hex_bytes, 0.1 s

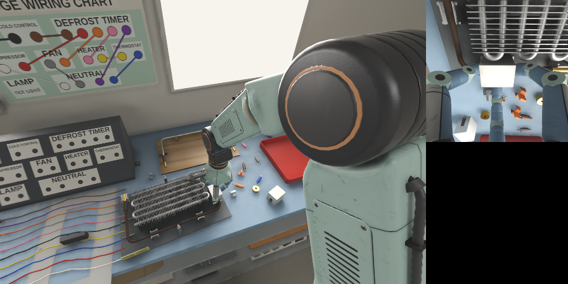R 15 585 370, 0 100 0, 13 0 99, 42, tips 0 -35 147, 31 18 146, -14 8 146. Base. Camera 633, 0 69 72, 100 0 0

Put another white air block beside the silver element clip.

7FE7FB7EC800800800D1C800800800800800800800800800800800800
